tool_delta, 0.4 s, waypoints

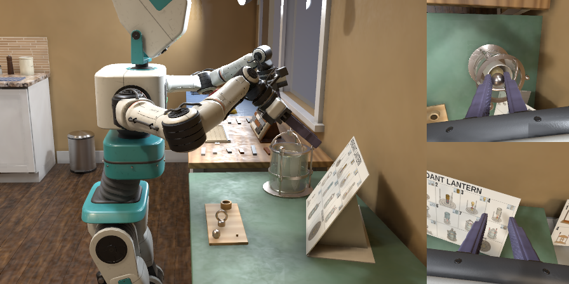R 284 340 1244, 77 64 0, 0 0 -100, 42. L 259 398 1781, 28 96 0, 95 -27 18, 24. Base. Camera 682, 0 27 96, 100 -1 0

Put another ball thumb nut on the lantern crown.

R500500500500500500500 L517499540527507485477 B500500500
